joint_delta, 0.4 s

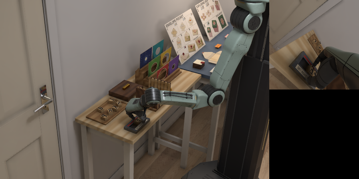R joints 22 14 94 -44 -98 37, 474 -312 37, -39 -10 -91, 24 -97 1, 26, tips 19 24 148, 20 86 150, 8 53 85, -13 48 77. Torso joints 658. Base. Camera 1650 863 1181, -60 -62 -50, -72 70 1

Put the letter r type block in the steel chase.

R543511544543492539495t500504500i500498500m499500504r499501502 B500500500
